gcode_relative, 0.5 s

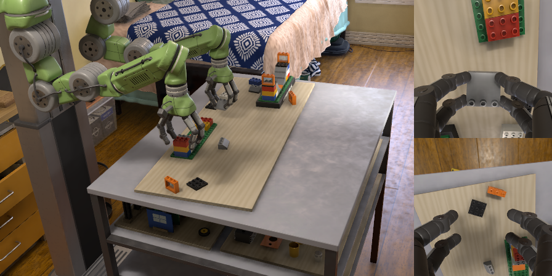R 550 -187 181, 0 0 -100, -100 7 0, 66, tips 19 -41 147, 18 41 147, -18 40 146, -18 -41 146. L 463 282 78, 0 1 -100, -99 11 0, 31, tips 19 23 145, 18 -24 145, -18 -28 146, -18 29 146. Base. Camera 1242 -1357 923, -41 78 -48, 90 43 -7

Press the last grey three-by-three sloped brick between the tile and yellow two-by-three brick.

T1 G91 G1 X0.0 Y-0.3 Z-0.1 A0.0 B0.0 C0.0 S65.8
T2 G91 G1 X-22.1 Y-121.2 Z1.8 A-0.1 B0.2 C9.1 S15.7
